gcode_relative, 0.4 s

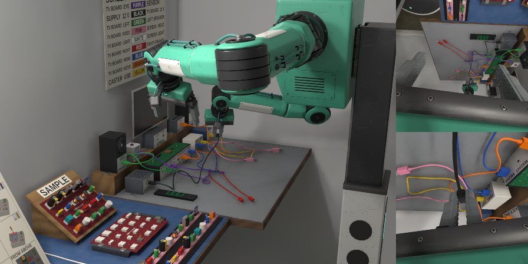R 494 -387 133, 21 -47 -86, 91 42 -1, 12. L 376 306 389, 3 -51 -86, 99 -10 10, 110. Base. Camera -226 1705 803, 34 -89 -29, -93 -36 1

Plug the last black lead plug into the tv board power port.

T1 G91 G1 X19.2 Y97.6 Z3.6 A-0.8 B-0.4 C22.4 S0.0
T2 G91 G1 X0.2 Y0.3 Z-0.1
